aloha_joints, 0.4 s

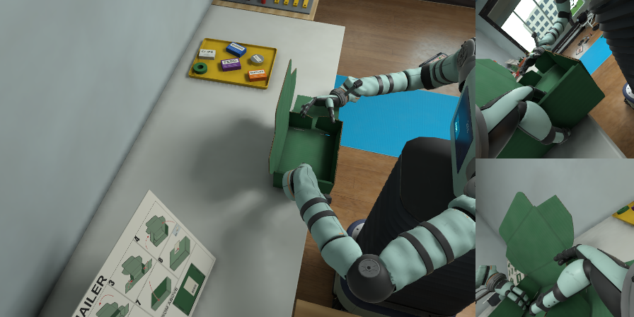R joints 12 41 -20 108 136 -27 3, 461 -124 884, -1 100 -2, 100 1 8, 80, tips 13 -7 104, 18 85 105, 4 86 105. L joints 66 59 -68 103 117 -52 -31, 465 98 821, 1 -9 -100, -3 100 -9, 39, tips 13 -15 104, 18 -66 105, 4 -68 104. Torso joints 202. Base. Camera 485 774 1812, 15 -58 -80, -96 -27 1
[1.157, 1.025, -1.189, 1.795, 2.040, -0.906, -0.537, 0.48, 0.013, -0.015, 0.104, 0.018, -0.066, 0.105, 0.004, -0.068, 0.104, 0.201, 0.723, -0.345, 1.892, 2.369, -0.478, 0.058, 0.99, 0.013, -0.007, 0.104, 0.018, 0.085, 0.105, 0.004, 0.086, 0.105, 0.202, 0.000, 0.000, 0.000]

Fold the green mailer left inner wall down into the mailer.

[1.156, 1.029, -1.189, 1.802, 2.037, -0.903, -0.534, 0.30, 0.014, -0.025, 0.103, 0.018, -0.057, 0.104, 0.004, -0.062, 0.104, 0.201, 0.723, -0.346, 1.891, 2.369, -0.478, 0.059, 0.99, 0.012, -0.006, 0.105, 0.018, 0.085, 0.105, 0.003, 0.085, 0.105, 0.202, 0.000, 0.000, 0.000]
